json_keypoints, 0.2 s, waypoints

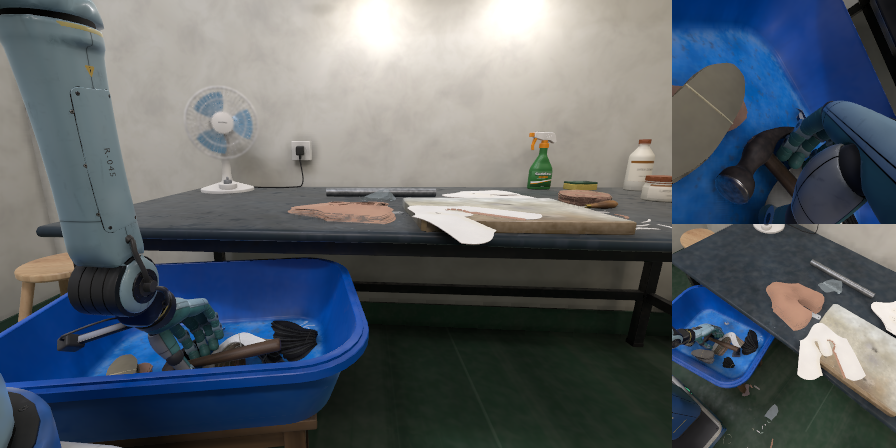R 643 24 476, 14 -31 -94, 92 40 0, 54, tips 17 20 148, 25 91 149, 5 92 149, -15 92 145, -33 94 130. Camera 155 -288 865, 97 9 -23, 9 -100 -1
{"arm": {"points": [626.3, 60.6, 588.7, 608.8, 9.3, 475.5, 676.2, 38.7, 475.7], "thumb": [17.3, 20.2, 148.1], "index": [24.8, 91.4, 149.1], "middle": [4.8, 91.8, 149.0], "ring": [-15.2, 92.1, 144.8], "little": [-32.8, 94.2, 130.1]}}

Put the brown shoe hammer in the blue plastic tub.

{"arm": {"points": [626.3, 60.7, 617.2, 608.5, 8.7, 504.1, 677.1, 39.3, 504.1], "thumb": [17.4, 19.5, 148.1], "index": [25.5, 93.1, 149.6], "middle": [4.9, 92.1, 148.9], "ring": [-15.1, 91.9, 144.8], "little": [-32.8, 94.4, 130.1]}}
